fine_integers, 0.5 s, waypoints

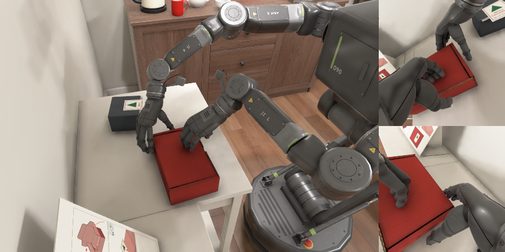R 662 -76 836, -22 26 -94, 77 64 0, 96, tips 15 -12 123, 21 106 124, 4 107 125, -13 106 122, -28 104 102. L 555 -26 863, 4 -13 -99, -100 -8 -3, 53, tips 15 -14 124, 21 -80 125, 4 -83 124, -12 -80 122, -27 -83 109. Base. Camera 736 518 1444, -20 -71 -68, -96 27 0
66230,-7647,83599,-11923,-25494,-2110,9600,1520,-1246,12292,2137,10621,12398,353,10658,12536,-1257,10647,12190,-2779,10415,10229,55497,-2571,86276,22515,-20795,1838,5304,1510,-1355,12444,2121,-8008,12540,421,-8310,12404,-1212,-8037,12153,-2708,-8254,10925,0,0,0

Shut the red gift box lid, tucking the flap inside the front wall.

66770,-8094,84762,-11929,-25491,-2112,9600,1552,-1257,12297,2128,10630,12441,359,10678,12533,-1250,10642,12194,-2780,10430,10195,55734,-2081,86905,22449,-21246,2199,4957,1518,-1414,12396,2118,-7987,12541,421,-7794,12614,-1210,-7978,12156,-2714,-8271,10922,2,2,1
